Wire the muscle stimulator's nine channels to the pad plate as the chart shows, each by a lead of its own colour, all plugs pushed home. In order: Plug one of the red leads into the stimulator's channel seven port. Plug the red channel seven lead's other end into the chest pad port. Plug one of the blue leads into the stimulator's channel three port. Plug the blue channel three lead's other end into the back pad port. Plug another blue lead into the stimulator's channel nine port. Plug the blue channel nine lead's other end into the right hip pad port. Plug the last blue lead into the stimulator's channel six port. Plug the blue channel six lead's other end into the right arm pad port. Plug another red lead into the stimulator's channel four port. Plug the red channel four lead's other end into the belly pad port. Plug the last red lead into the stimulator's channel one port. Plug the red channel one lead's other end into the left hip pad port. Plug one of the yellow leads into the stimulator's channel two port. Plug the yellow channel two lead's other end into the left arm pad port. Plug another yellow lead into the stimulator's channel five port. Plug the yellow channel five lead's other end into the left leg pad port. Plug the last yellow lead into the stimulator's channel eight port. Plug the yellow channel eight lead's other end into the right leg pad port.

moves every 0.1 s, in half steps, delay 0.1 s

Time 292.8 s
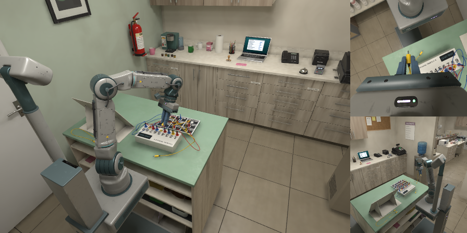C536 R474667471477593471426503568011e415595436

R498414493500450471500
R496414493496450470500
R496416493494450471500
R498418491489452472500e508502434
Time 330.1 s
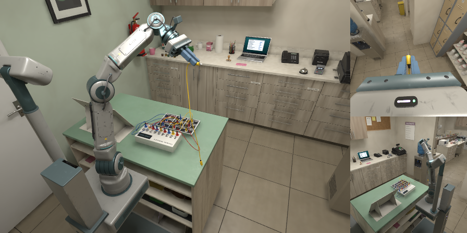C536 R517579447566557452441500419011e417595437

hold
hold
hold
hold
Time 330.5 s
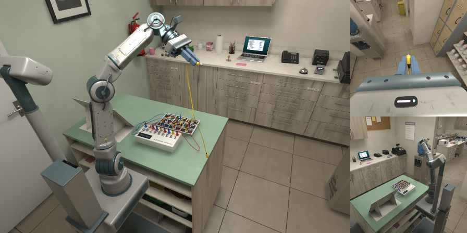C536 R517579447566557452441500419011e417595437

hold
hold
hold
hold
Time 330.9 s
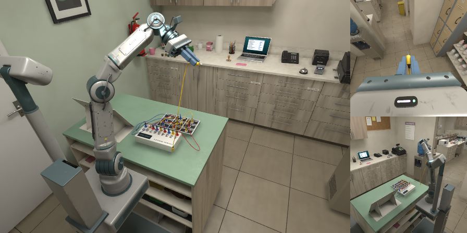C536 R517579447566557452441500419011e417595437

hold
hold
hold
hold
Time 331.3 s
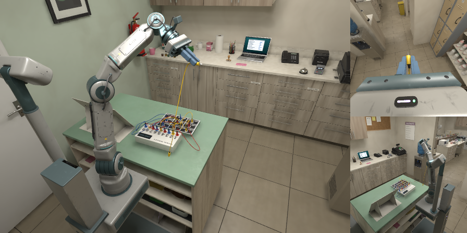C536 R517579447566557452441500419011e417595437

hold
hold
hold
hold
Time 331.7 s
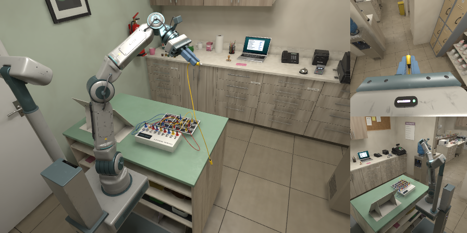C536 R517579447566557452441500419011e417595437

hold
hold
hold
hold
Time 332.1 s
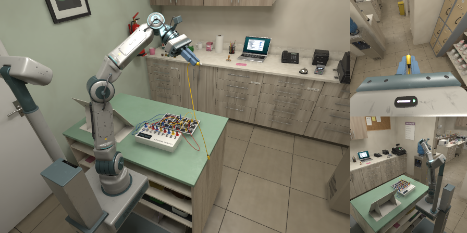C536 R517579447566557452441500419011e417595437

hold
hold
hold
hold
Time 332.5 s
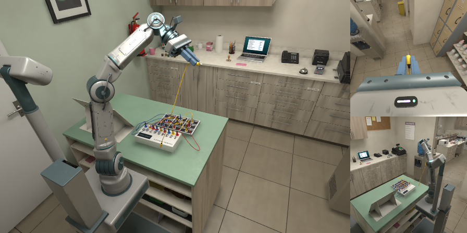C536 R517579447566557452441500419011e417595437

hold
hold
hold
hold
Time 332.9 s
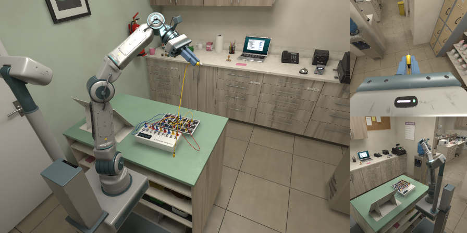C536 R517579447566557452441500419011e417595437

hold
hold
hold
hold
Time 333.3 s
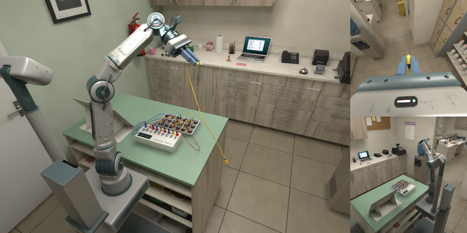C536 R517579447566557452441500419011e417595437

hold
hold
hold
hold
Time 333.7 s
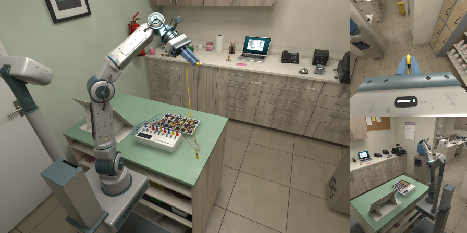C536 R517579447566557452441500419011e417595437

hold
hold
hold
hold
